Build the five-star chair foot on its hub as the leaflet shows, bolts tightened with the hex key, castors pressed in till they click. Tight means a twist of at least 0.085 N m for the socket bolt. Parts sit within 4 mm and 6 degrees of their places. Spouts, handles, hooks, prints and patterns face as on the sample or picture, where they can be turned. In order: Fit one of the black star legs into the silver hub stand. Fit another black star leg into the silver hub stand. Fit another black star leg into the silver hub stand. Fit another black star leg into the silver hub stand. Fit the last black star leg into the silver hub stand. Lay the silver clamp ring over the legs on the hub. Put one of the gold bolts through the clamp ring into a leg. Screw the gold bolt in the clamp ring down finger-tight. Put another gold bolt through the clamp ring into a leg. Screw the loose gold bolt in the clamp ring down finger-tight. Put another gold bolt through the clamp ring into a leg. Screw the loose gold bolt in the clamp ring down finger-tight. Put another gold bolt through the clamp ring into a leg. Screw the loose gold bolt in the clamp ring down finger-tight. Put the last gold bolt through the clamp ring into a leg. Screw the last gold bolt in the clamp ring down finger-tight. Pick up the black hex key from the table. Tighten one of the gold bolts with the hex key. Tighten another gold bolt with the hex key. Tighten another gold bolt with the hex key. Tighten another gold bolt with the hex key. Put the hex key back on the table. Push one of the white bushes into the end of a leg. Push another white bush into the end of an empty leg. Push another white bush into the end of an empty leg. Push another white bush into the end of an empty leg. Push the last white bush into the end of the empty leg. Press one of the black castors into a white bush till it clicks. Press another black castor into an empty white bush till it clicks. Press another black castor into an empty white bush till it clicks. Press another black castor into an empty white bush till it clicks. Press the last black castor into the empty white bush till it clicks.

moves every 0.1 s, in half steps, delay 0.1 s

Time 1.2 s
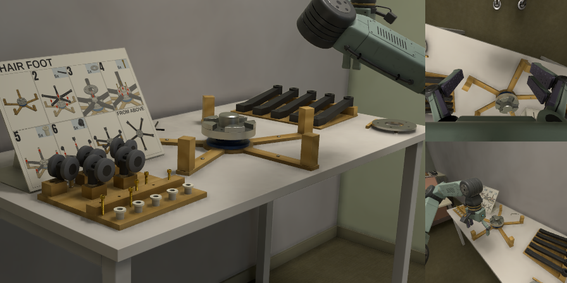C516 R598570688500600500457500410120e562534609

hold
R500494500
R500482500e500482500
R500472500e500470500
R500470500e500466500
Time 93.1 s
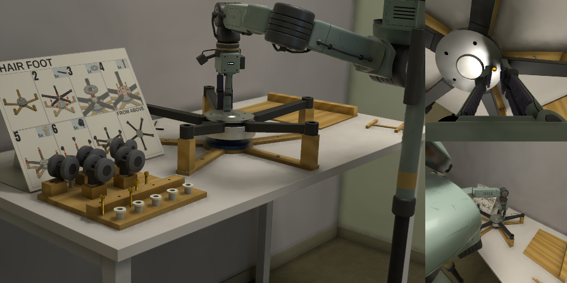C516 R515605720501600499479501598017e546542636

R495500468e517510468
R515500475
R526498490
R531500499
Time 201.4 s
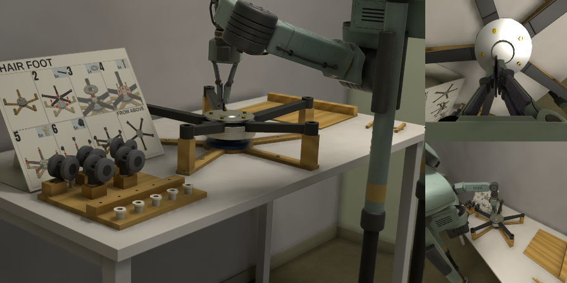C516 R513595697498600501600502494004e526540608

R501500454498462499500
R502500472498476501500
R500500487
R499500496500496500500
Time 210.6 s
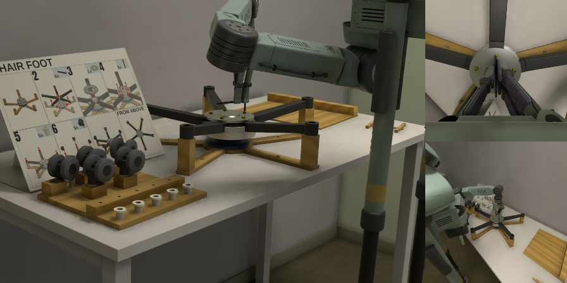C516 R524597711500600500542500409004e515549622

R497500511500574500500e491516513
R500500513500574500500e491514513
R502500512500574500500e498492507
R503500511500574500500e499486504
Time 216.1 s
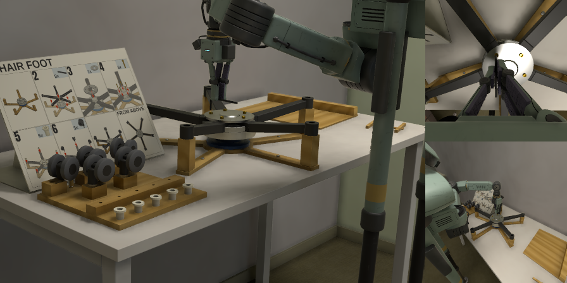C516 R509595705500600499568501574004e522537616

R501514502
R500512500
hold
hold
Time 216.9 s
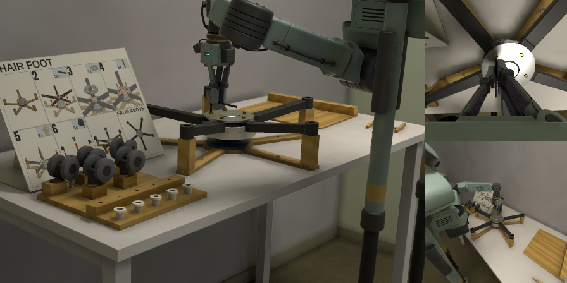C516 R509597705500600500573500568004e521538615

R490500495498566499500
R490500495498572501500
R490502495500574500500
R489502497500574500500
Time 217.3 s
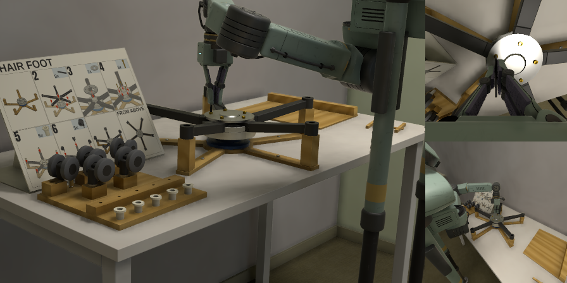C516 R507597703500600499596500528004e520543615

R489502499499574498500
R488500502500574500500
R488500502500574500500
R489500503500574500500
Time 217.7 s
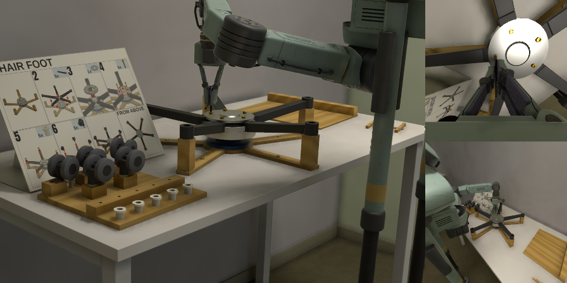C516 R504597703500600500597500476004e519548615

R489500505500574500500e496502507
R492500507500574500500e500486506
R492500509500574500500e498492507
R492500509500574500500
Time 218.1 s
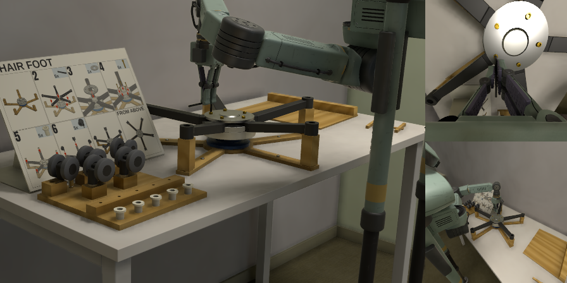C516 R502597705500600499568500427004e518549617

R495500510500574500500
R497500511500572500500
R497500511500574500500e498492507
R500500513501574498500e499484511
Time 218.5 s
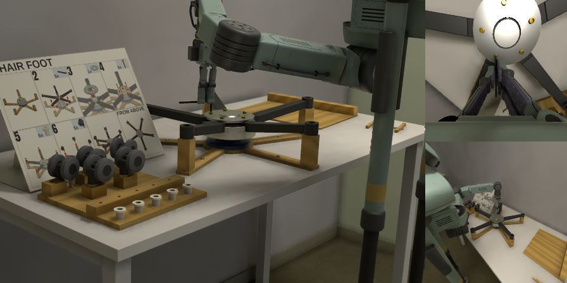C516 R501597706499600499529499404004e516551619

R500500513501574498500
R502500512499576498500
R503500511500574500500
R505500511500572500500e498496507
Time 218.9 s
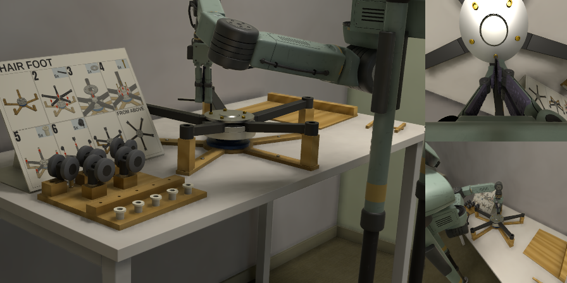C516 R501597709500600499471499404004e515551622

R507500510501574498500e502482506
R509500510499574498500
R511500509499574498500
R511500507499574498500
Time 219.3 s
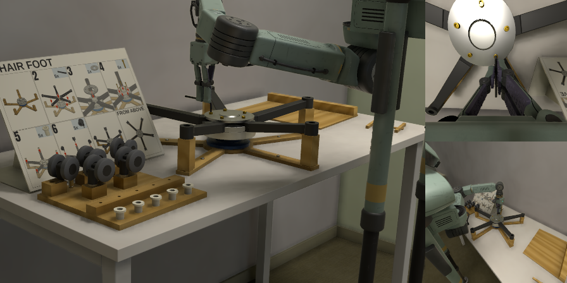C516 R502597711499600500432499427004e515549623

R512500505499572498500
R497500497500480500500
hold
hold
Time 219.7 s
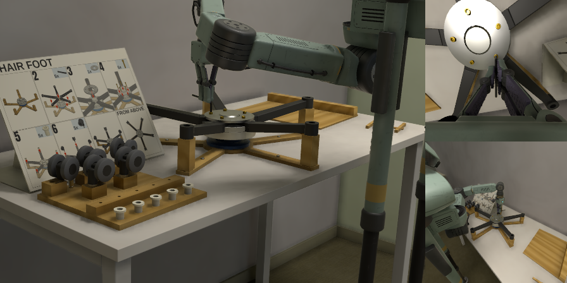C516 R502597712500600500424500435004e514550623

hold
hold
R502500499500510500500
R504500501500520500500
R504500501500528500500
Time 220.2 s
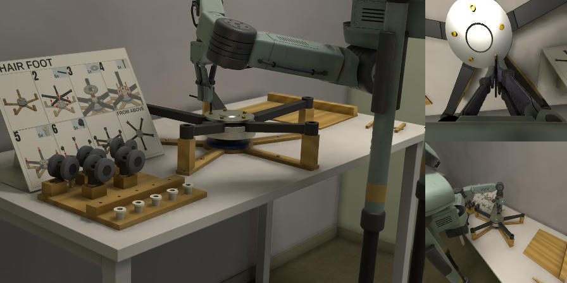C516 R502597712500600500421500438004e514551623

R504500501500528500500
R502500501498518499500
R502500499
hold
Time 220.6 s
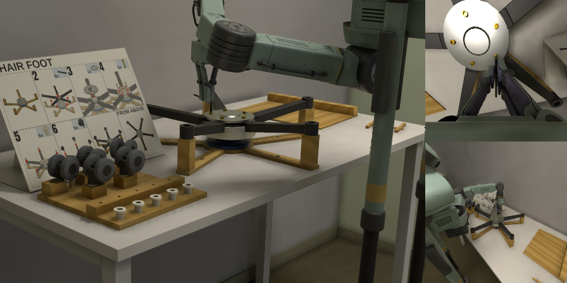C516 R503597712500600500414500450004e514552624

hold
R499498498500494500500
R499496496500486500500
R499486496
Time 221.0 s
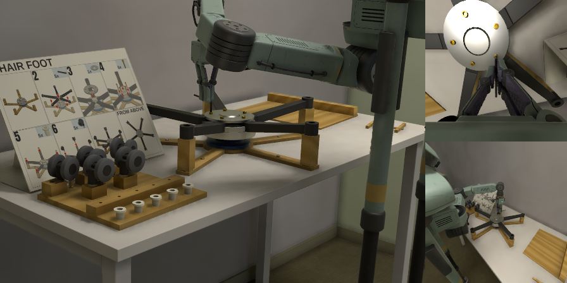C516 R503597712500600500414500449004e514552624

R499474498500492500500
R497468505499480498500
R491470511499458498500
R488480516499430498500
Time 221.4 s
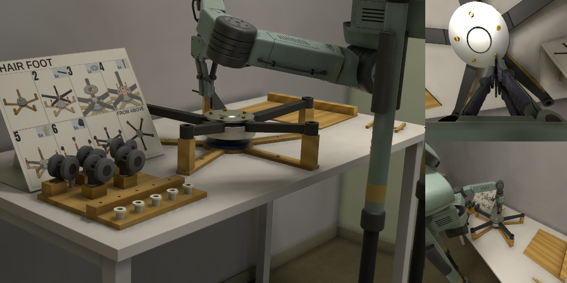C516 R502593712500600500420500440004e514549624

R484492517499408498500
R485500519499398498500
R483502520499394498500
R482502522499392498500
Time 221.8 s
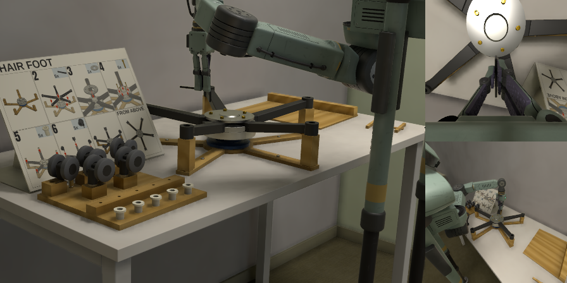C516 R500590715502600500466500406004e514543628

R482504522499392496500e502470522
R482506522498392494500e503470524
R484506522498394492500
R484506522496392493500
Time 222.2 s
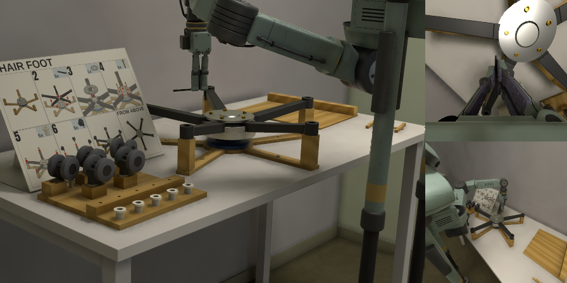C516 R496591720504600501540499408004e515537632

R482506522496392493500e494502521
R483508520494394493500e490512522
R481508520491392492500
R482508522491392490500
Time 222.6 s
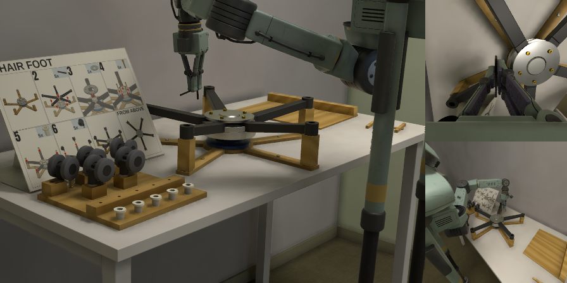C516 R492593724509600502592493461004e514537637

R484508522491394490500e493506525
R483512520489396491500e490514524
R484514522486394489500
R482512522486392488500
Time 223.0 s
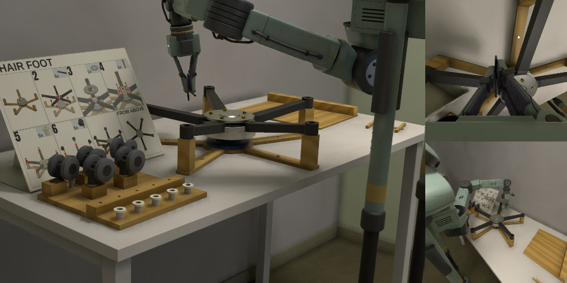C516 R489595729514599504593486534004e513537642

R484512522483394486500
R484514522483394486500
R484514522483396486500e492516523
R482514522481396487500e491518526
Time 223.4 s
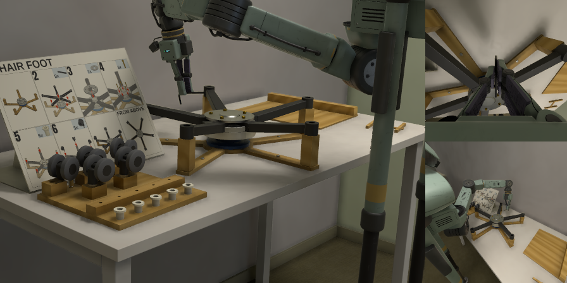C516 R485597733520598505543486589004e512536649

R481516520478398484500
R484516522474396483500
R484518522474396483500
R484518522474398483500
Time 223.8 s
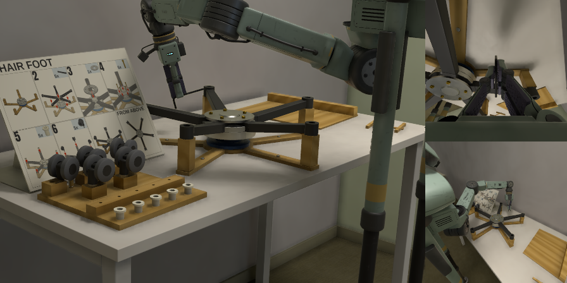C516 R481601738528596508461504592004e511538657

R483518520474398483500
R484518522470400482500
R484520522467400481500
R484522522466404479500
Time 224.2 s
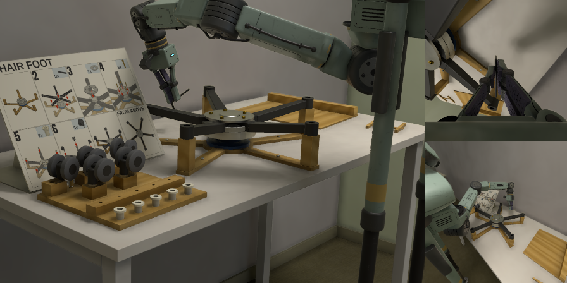C516 R478604742532594510417523550004e511539663

R484522517469408480500
R489518514474424483500
R493520511480442487500
R493534506489466493500
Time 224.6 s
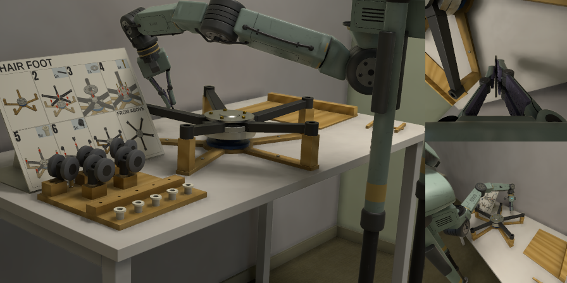C516 R475608746539591512410540485004e511543671

R495546506
R497546503
R499536502
R496528499
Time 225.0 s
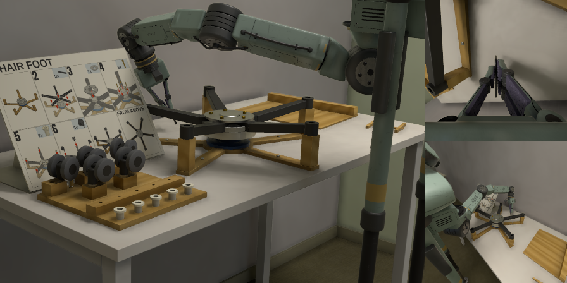C516 R474617747540591514415542470004e510547672

R495522497
R493520496
R491518497
R491518497
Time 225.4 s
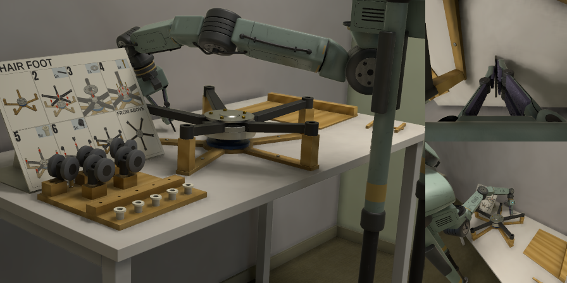C516 R473621747540590514415543470004e510551673

R491522497
R493524498
R497520497
R500512500
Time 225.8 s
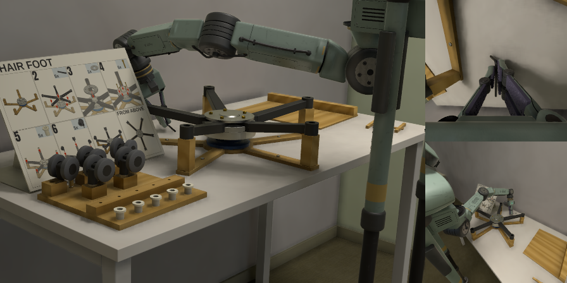C516 R471624746540590514415543470005e509553674

hold
hold
hold
R500500500500500500510
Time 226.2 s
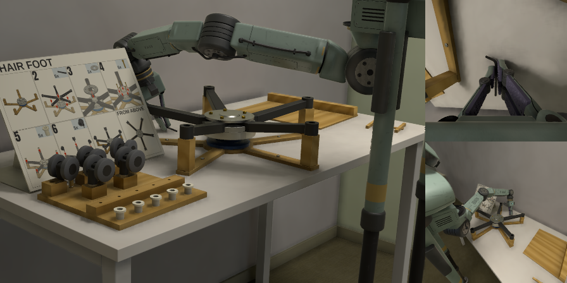C516 R471625746540591514414542470004e509553674

R500500500500500500508
hold
hold
hold
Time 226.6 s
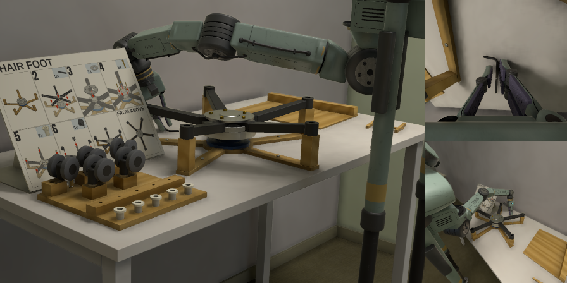C516 R471625746540591514414542470014e509553674

hold
R500486500
R499470498500500500486
R500446492500508506500
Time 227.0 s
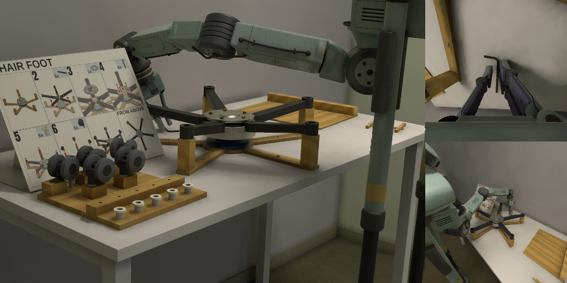C516 R471623746540591514414542470014e509553674

R501428483502520514500
R500414465504540528500
R498410446507558538500
R501418427505568538500e521424410
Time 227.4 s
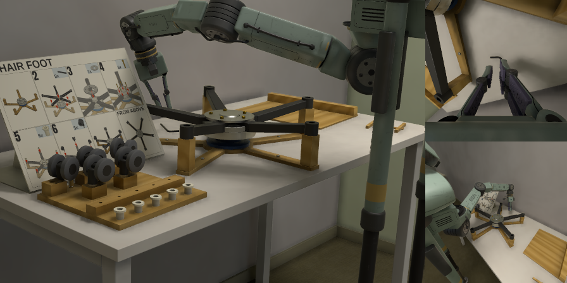C516 R471606739526596508404526495012e512536665

R501430414502568533500e515460397
R500448402500564527500e508494387
R501462398500562521500e505520384
R500478396499560517500e506536388
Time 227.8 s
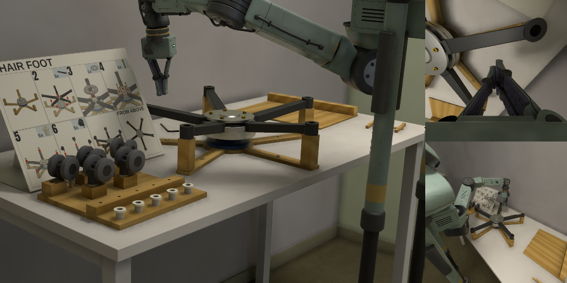C516 R472594720506600502409505540000e515532642

R498492402498554513500e511532405
R489504422498536507500
R480510441499518502500
R475510457
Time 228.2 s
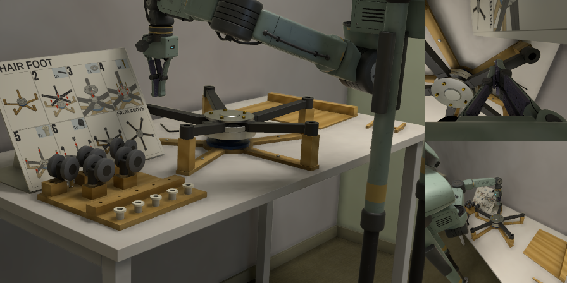C516 R470594703500600501423499564000e517536626

R476508468
R478502475
R480500477
R481500479
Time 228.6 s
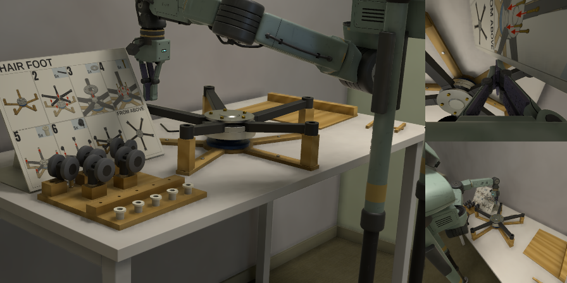C516 R465595698500600501423500564000e518537624

R480502477
R484502480
R486500481
hold
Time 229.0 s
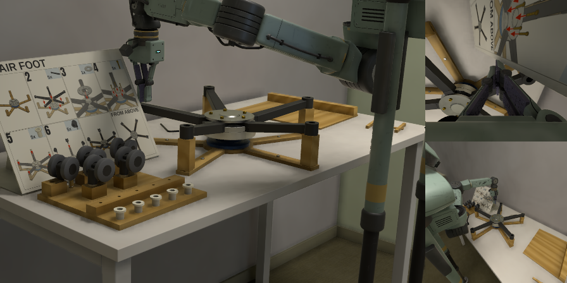C516 R462595694500600501423500564000e518538623

R496500495
hold
hold
R511496495
R524492489498500501534
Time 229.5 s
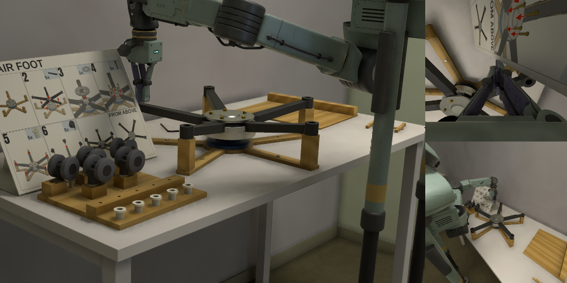C516 R461595693500600500423500564000e518538622

R545484470
R558480449500502500500
R552480416502504499500
R538482389501506498500
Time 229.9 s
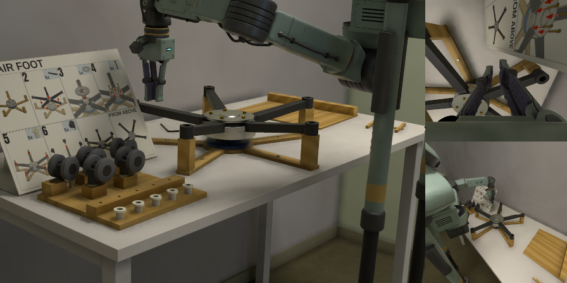C516 R472591683499600500424499565022e526534610

R528486371499508498500
R522488366499508498500
R517494368499508498500e571516422
R512500367499508498500
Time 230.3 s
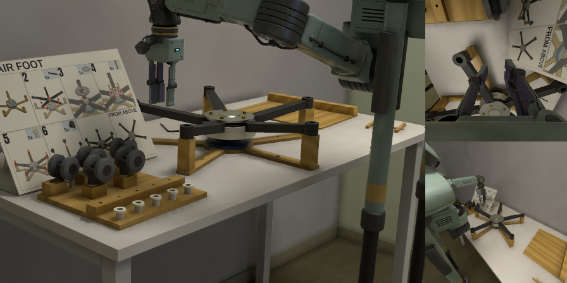C516 R476589660499600501427499568034e538534596

R505506365499508498500
R500510368498508499500
R495514372498508501500
R490518369498508501500
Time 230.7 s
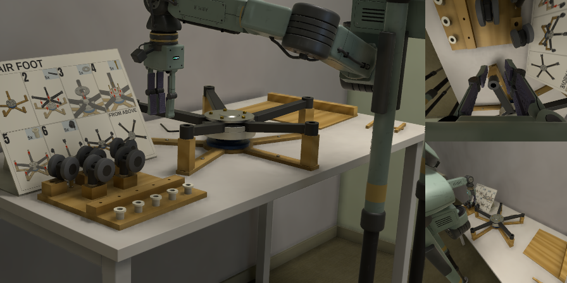C516 R477590632500600500431500572034e551538584

R488522370500508500500
R485524373499508498500
R480530370498508501500
R475534374498508501500
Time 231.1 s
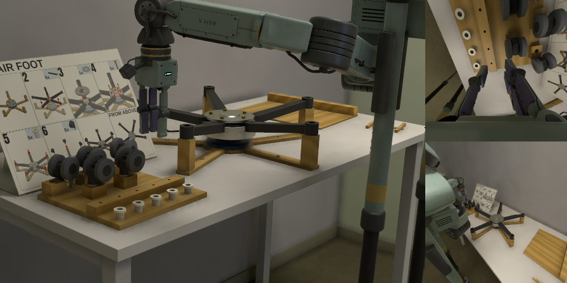C516 R474595603500600501436500577034e560545577

R470540378498508501500
R464542381498508501500
R461546384498508501500
R463548392498508501500
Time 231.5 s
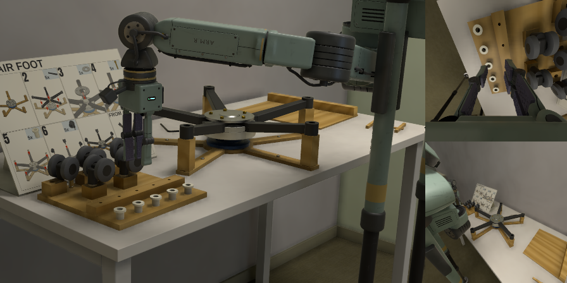C516 R468603581501600501440500580034e559550576

R467552410498506501500
R474552435497504503500
R483546463
R492534488498502501500
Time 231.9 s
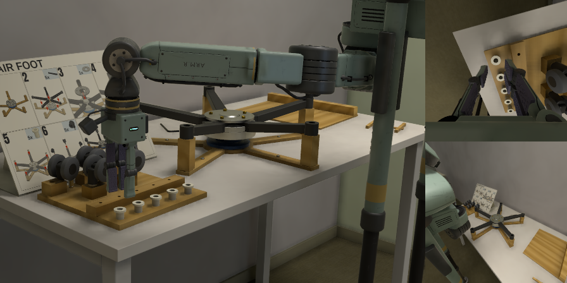C516 R463614563500600500443500582034e551557579

R496518499
hold
hold
hold
hold
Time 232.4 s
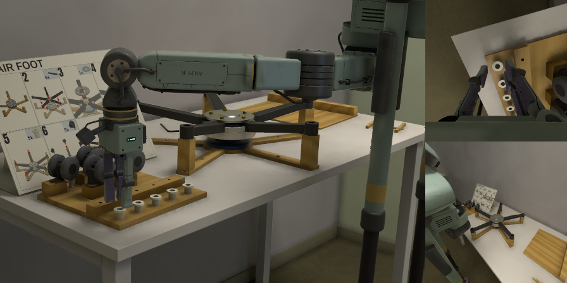C516 R462617563500600500444500583034e551558579

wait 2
R499508502501500502500
R495516504
R497520503
R498518501
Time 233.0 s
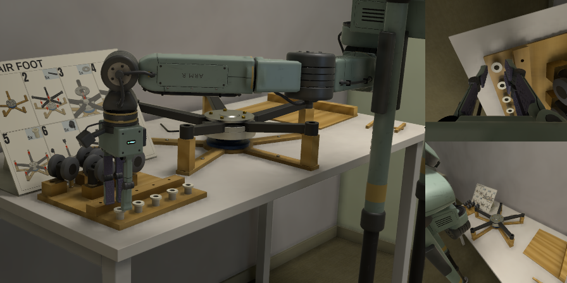C516 R462618563500600500444500583034e551559579

R500512500
hold
hold
R500500500500500500466
hold
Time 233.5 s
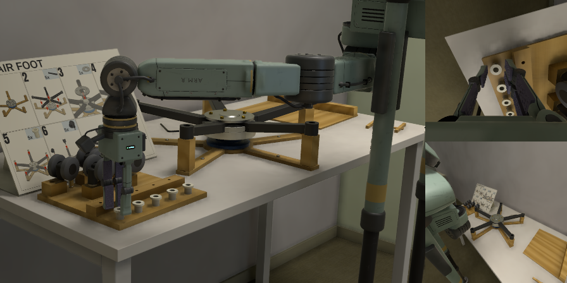C516 R462620563500600500444500583034e551560579

hold
hold
hold
hold
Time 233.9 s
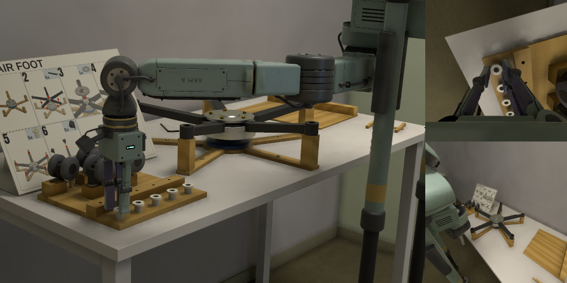C516 R462620563500600500444500583023e551560579

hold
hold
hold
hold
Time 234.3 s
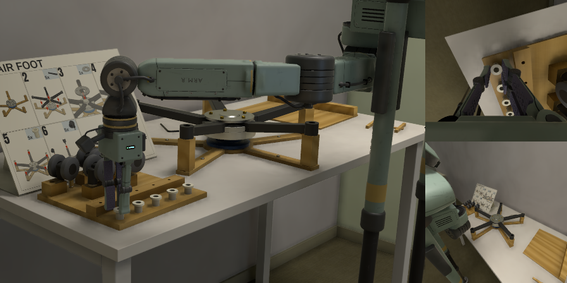C516 R462620563500600500444500583022e551560579

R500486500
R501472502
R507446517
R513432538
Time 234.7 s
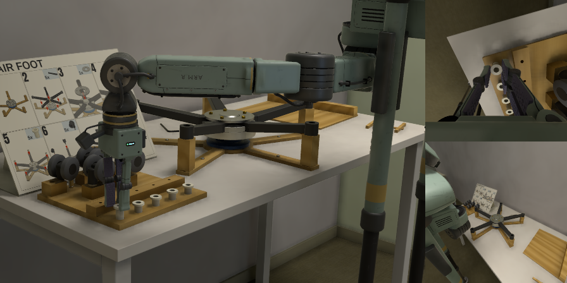C516 R462618563500600500444500583022e551559579

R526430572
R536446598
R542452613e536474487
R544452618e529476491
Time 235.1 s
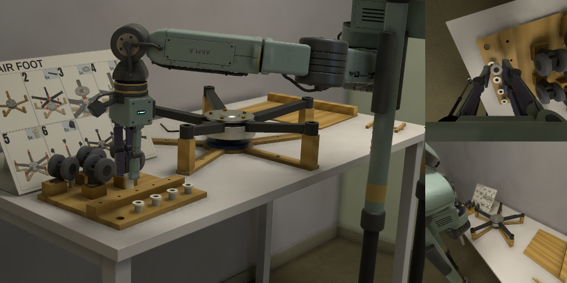C516 R466605576499600499444500583023e557551577

R544454618
R542456619
R542458619
R539460622
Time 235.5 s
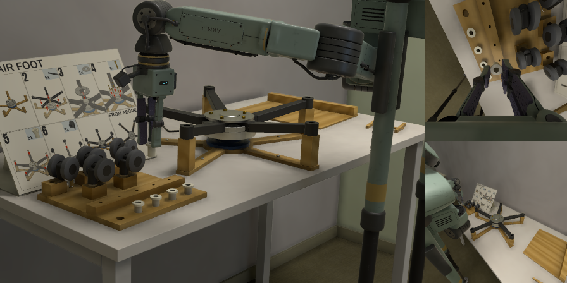C516 R476594603499600499444500583022e562544576

R537464625
R535468623
R535470629
R532474628
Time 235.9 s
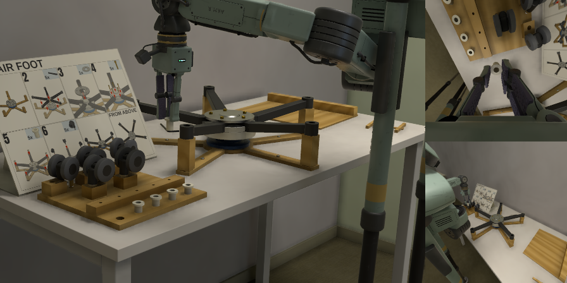C516 R484587628499600499444500583022e558537580

R530478629
R527480625
R527482632e439488548
R527484632e428508551
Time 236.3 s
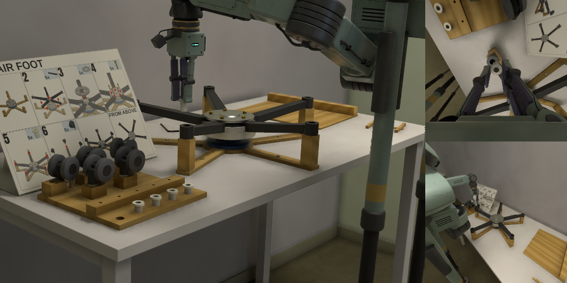C516 R489583651499600500444500583022e551532586

R526486630e428502559
R526486628e431492569
R524488629e425504577
R523492631e428504586
